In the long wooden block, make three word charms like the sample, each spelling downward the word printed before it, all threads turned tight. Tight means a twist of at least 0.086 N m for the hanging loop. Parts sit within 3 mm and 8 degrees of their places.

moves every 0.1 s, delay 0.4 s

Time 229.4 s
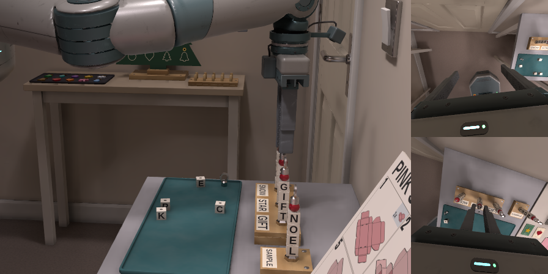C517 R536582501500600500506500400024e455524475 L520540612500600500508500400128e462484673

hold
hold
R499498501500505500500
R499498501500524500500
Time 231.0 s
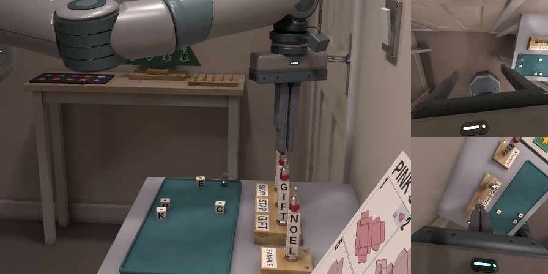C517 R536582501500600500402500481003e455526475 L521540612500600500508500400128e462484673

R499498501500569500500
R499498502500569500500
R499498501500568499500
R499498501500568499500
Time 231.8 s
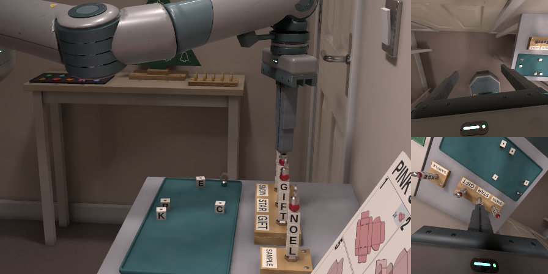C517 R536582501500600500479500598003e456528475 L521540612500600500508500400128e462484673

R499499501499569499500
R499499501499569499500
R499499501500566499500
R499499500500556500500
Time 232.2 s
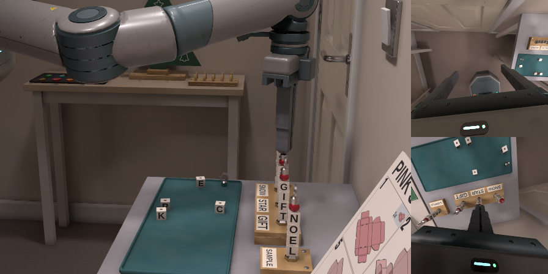C517 R536582501499600501554500584003e456530476 L521540612500600500508500400128e462484673

R499499500500544500500
R499498501500531500500
R499498501499521500500
hold
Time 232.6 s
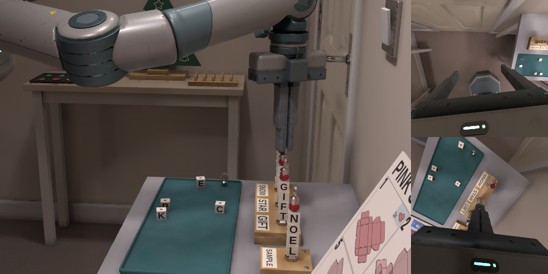C517 R536582501500600500597500524003e456532476 L520540612500600500508500400128e462484673

hold
R499498501500502500500
hold
hold
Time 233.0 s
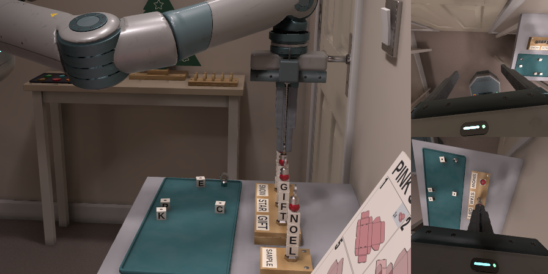C517 R536582501500600500599500489003e456532477 L521540612500600500508500400128e462484673

R498498501500500499500
R498498501500495499500
R498498501500491500500
R499498501500491500500
R499499501500494500521
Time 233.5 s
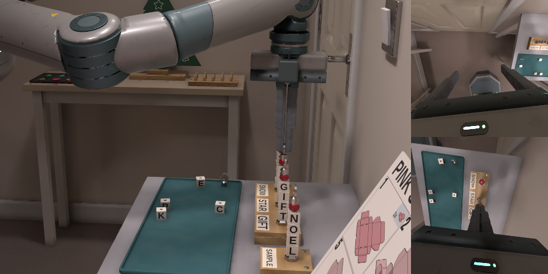C517 R536582501500600500599500486003e456532477 L520540612500600500508500400128e462484673

R499499501
hold
hold
R498497501
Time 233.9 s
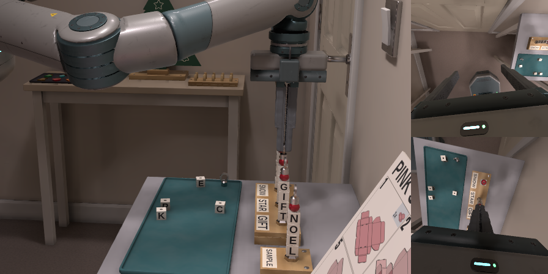C517 R536582501500600500600500494003e456532476 L520540612500600500508500400128e462484673

R498488501
R497480503500497500500e504485502
R492483511500486500500e501486499
R486494520499473500500e498493497
R480508527500462500500e497503496
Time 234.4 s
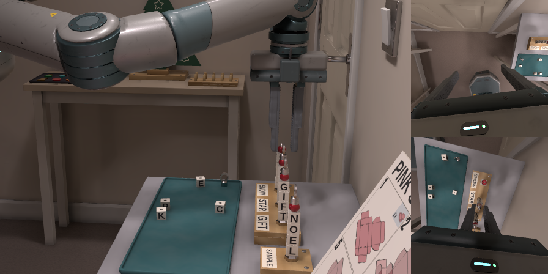C517 R536582501500600500600500496024e456532476 L521540612500600500508500400128e462484673

R478516530500457500500
R477520532500455500500
R477522533500455500500
R476522533500455500500
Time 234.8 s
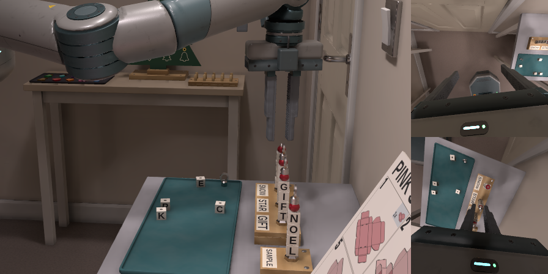C517 R533578505500600500599500514024e456529475 L520540612500600500508500400128e462484673

R476522532500455501500
R477522532501455501500
R477522532501455500500
R477523532501455500500
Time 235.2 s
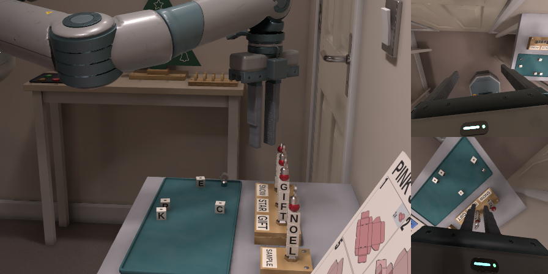C517 R526585515500600499580500560024e454532473 L520540612500600500508500400128e462484673

R477523532500456500500
R478523531500456500500
R479523529500458500500
R483521524500465500500
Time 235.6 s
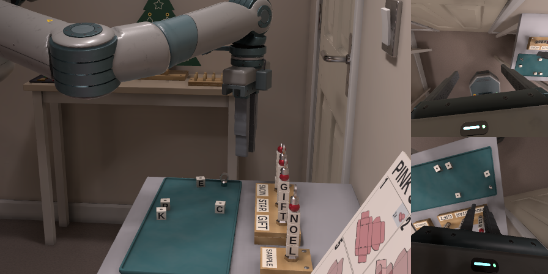C517 R519592525500600500539500592024e453536473 L521540612500600500508500400128e462484673

R488515517500474500500
R493509510500484500500
hold
hold
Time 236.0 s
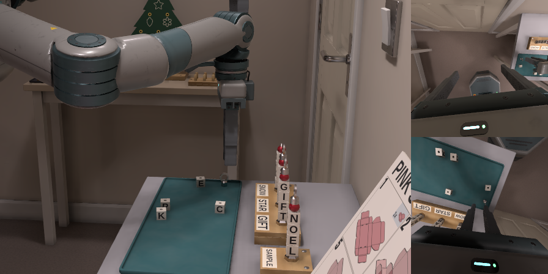C517 R512600535500600500491500600024e453540474 L520540612500600500508500400128e462484673

R498499501
hold
hold
R499504501
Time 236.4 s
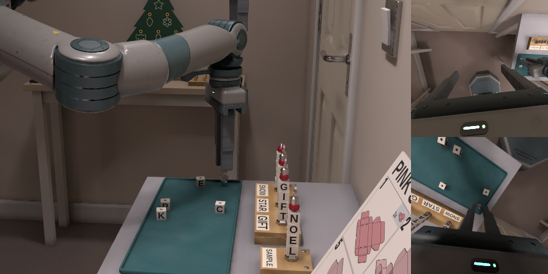C517 R510604538501600500472501596024e453542475 L520540612500600500508500400128e462484673

R499509502
R499514502
R499514502
R499512501
R499508501500500500500
R499504500
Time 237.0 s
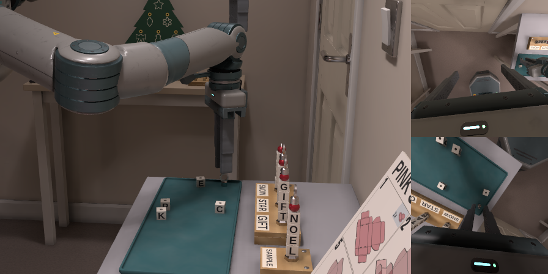C517 R510606539500600500472500596024e453542476 L520540612500600500508500400128e462484673

hold
hold
R499499501500500500476
hold
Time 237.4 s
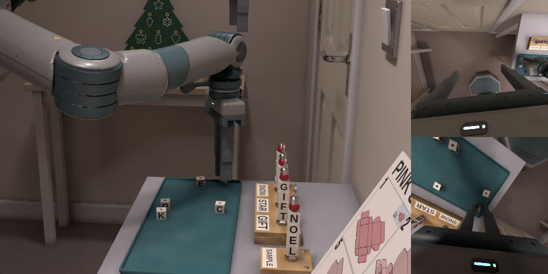C517 R510610539500600500472500596024e453545476 L520540612500600500508500400128e462484673

hold
hold
hold
hold
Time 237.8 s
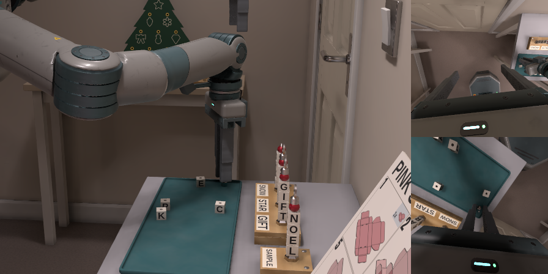C517 R510610539500600500472500596005e453545476 L520540612500600500508500400128e462484673

R502493498500494500500
R507487495500485500500
R514477490500473500500
R520470487500463500500
R524464485500456500500
R525461484500452500500
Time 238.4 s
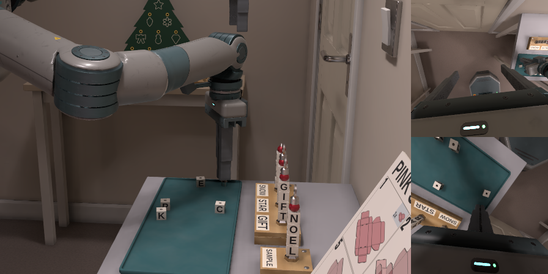C517 R510610539500600500469500595003e453545476 L520540612500600500508500400128e462484673

R526460483500451500500
R525460483500451499500
R526461483500451499500
R526462483500451499500
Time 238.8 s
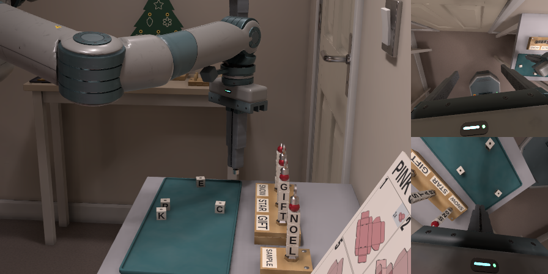C517 R517600534500600500434500575003e454539476 L520540612500600500508500400128e462484673

R527465483500451500500
R527469482499452500500
R524477484499460499500
R519485487499469499500
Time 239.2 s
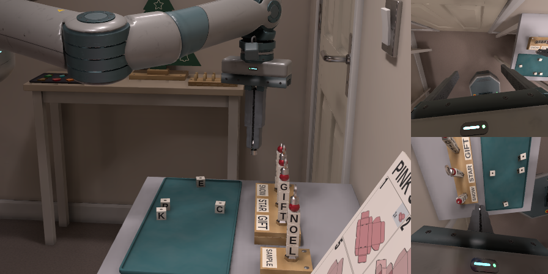C517 R526588528500600501404500529003e457531478 L520540612500600500508500400128e462484673

R511492492500481499500
hold
R501498500
hold
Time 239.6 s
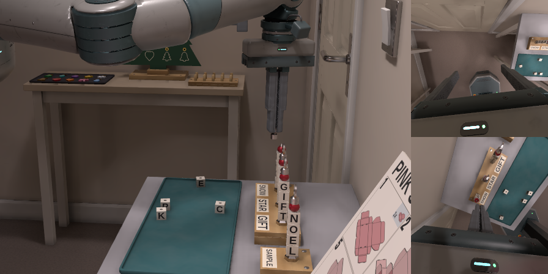C517 R535579522500600500402500478003e460525482 L521540612500600500508500400128e462484673

hold
hold
R500502499
R501504497
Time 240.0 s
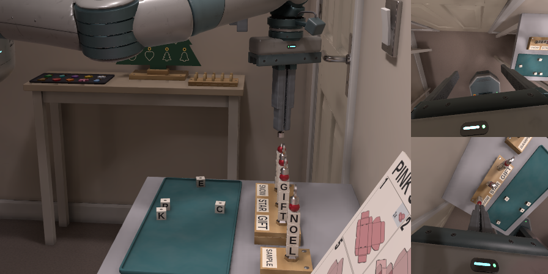C517 R537578521500600500406500466003e461523483 L520540612500600500508500400128e462484673

R501507497
R500507498
R499507500
R499506500
R499504501
hold
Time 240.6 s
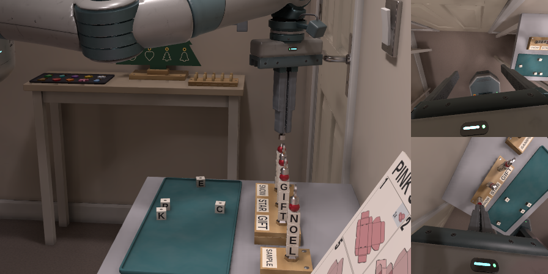C517 R538579520500600501406500466003e461524483 L520540612500600500508500400128e462484673

R499500501
hold
hold
R498500501500520500500
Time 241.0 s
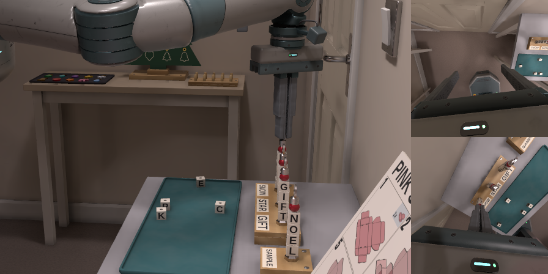C517 R538581519500600500406500466003e461525483 L520540612500600500508500400128e462484673

R498500501500540500500
R498500501500556500500
R498500501500561500500
R498500501500562500500
R498500501500563500500
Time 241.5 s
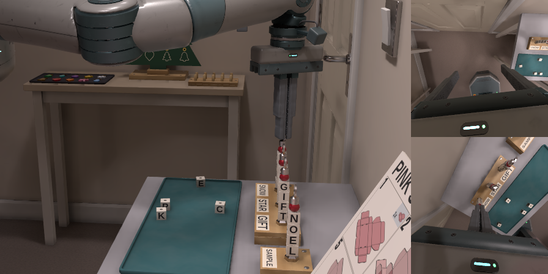C517 R538582520500600500405500470003e461525483 L520540612500600500508500400128e462484673

R499500501500563500500
R499500501500563500500
R499500502500563500500
R499500502499560500500
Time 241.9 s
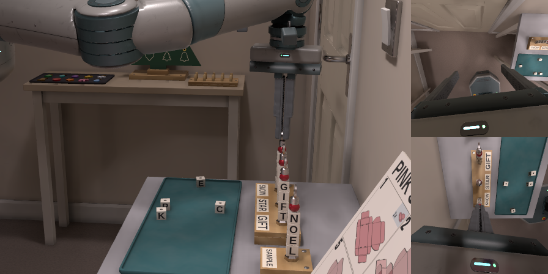C517 R538582519500600500406500533003e461526483 L520540612500600500508500400128e462484673

R499500502499544499500
R499500501500525499500
hold
hold
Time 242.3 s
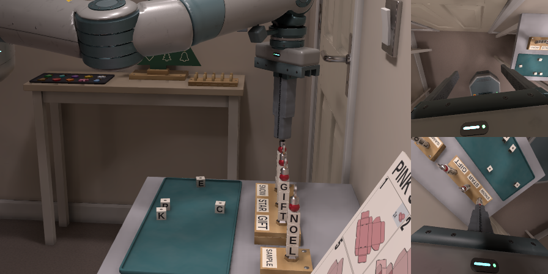C517 R537582520499600500450499587003e461527483 L520540612500600500508500400128e462484673

hold
hold
R499500501500500500521
hold
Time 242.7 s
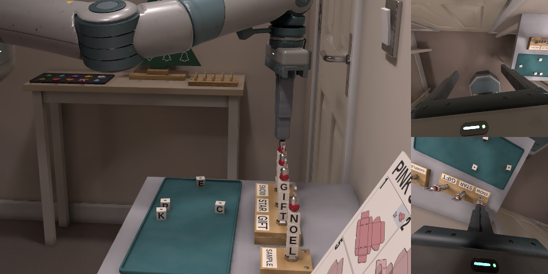C517 R537582520500600500486500599003e461528484 L520540612500600500508500400128e462484673

hold
hold
R499497501500487499500
R499498501500465499500
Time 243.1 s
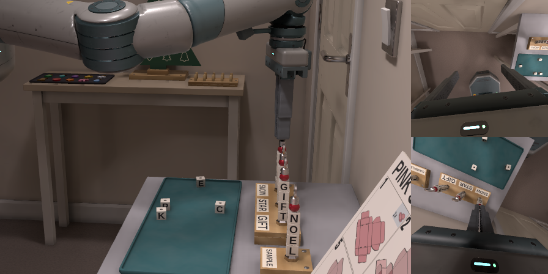C517 R537582520500600500487500599020e461528484 L520540612500600500508500400128e462484673

R499498501500444500500
R499499500500432500500
R499498500500428500500
R498499501500427500500
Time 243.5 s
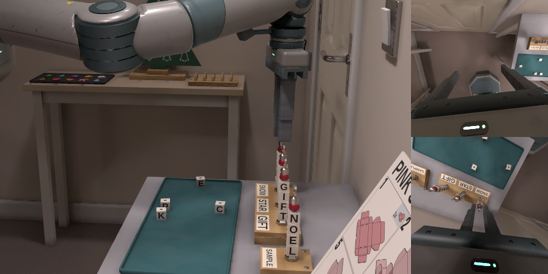C517 R537582520500600500484500599024e461528484 L520540612500600500508500400128e462484673

R498498501500427500500
R498499501500426500500
R499498501500426500500
R499499501500426500500
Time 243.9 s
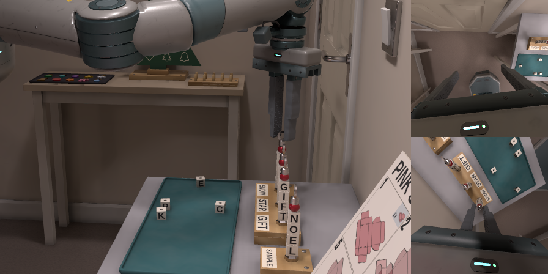C517 R538582520500600500426500567024e461527483 L521540612500600500508500400128e462484673

R499498501500427500500
R499499501500427500500
R499499501500426500500
R499499501500426500500
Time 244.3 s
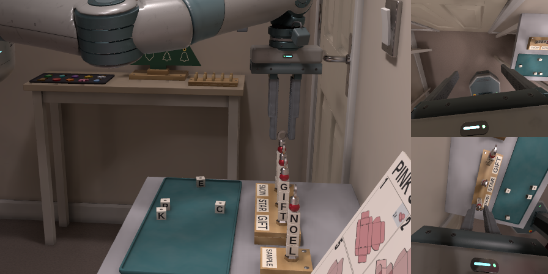C517 R537582520500600500401500489024e461525483 L520540612500600500508500400128e462484673

R499498501500433500500
R498498501500447500500
R498498501500463500500
R499499501500478500500
